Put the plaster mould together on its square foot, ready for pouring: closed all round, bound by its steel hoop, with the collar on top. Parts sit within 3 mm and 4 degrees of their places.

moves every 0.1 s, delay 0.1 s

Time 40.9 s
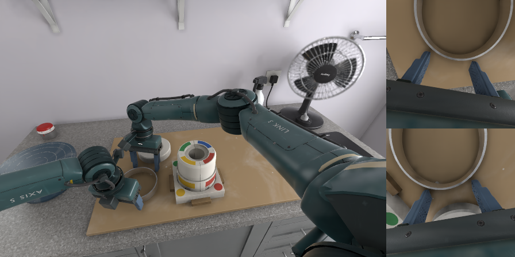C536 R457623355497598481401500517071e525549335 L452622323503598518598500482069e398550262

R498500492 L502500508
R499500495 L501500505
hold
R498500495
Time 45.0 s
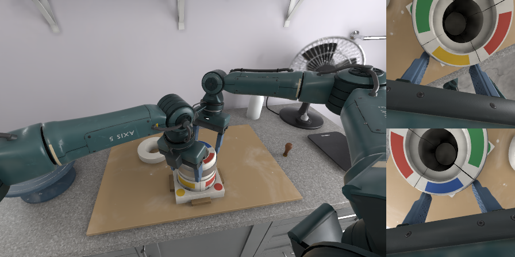C536 R509600357490598484413500550071e581536331 L495599333507599513587500450070e432539280

R496510494 L503508504
R496508495 L503506504
R496505495 L503503504
hold
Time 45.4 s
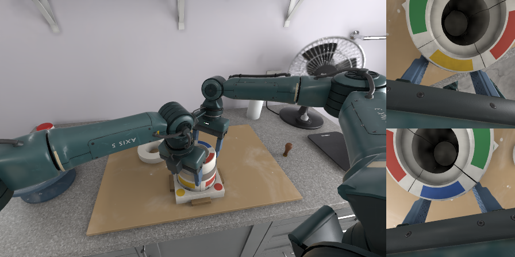C536 R509603357490598484413500550071e580538332 L495603333507599513587500450070e432542280

hold
R500501501 L499498497
R505498509499499501500e498497501 L495495490
R510486517501499500500 L491482485500500500500
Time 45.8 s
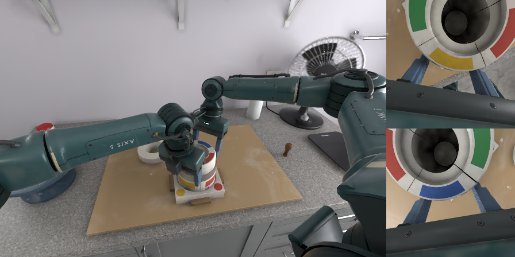C536 R509604358490598484413500550070e580538332 L495603332508599514587500450069e431542280

R510472519503498499497 L490467484498500501500
R499462514504496498500 L490456485497500502500
R485460510505495498500 L488451486496500502500
R466473509505495498500 L478455484495500503500
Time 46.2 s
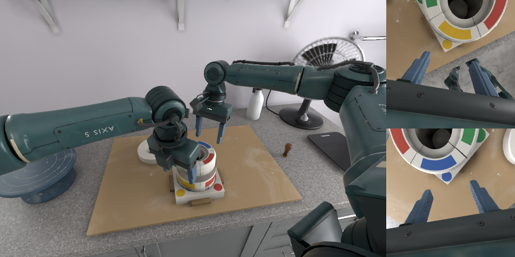C536 R510592365492599487411499546066e580535332 L490589325506599512587500450069e425535278

R454489511504496498496e456490514 L468462481495500503500
R446498513504496498500e446491514 L459471479496500502500
R446500514504496498497 L454478478496500502500
R446501513505495498500 L453481477496500502500
